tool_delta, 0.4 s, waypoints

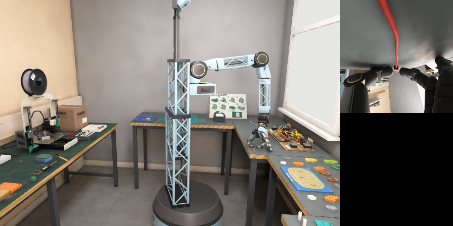R 639 623 1644, -43 67 -61, 69 -20 -70, 14, tips 0 -20 158, 30 105 171, 0 17 160, -30 104 172. Base. Camera 635, 0 21 98, 100 0 0

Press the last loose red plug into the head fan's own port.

R504501500507500496502t500500500i500521485m500501500r500520486 B500500500
